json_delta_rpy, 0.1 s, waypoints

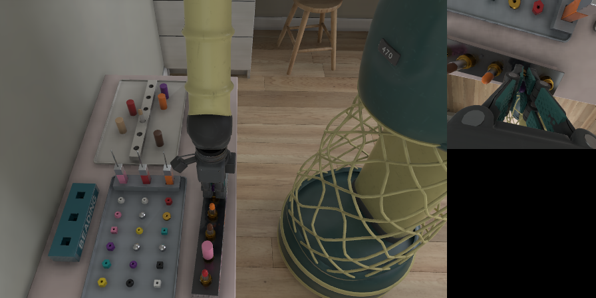R 592 27 75, -1 0 -100, -41 -91 1, 7. Camera 716 446 796, -20 -57 -79, -94 34 0

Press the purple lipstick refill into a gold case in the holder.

{"arm": {"position": {"x": 0.1, "y": -0.1, "z": -0.2}, "rotation": {"roll": -0.1, "pitch": 0.2, "yaw": 0.7}, "grip": 0.20}}
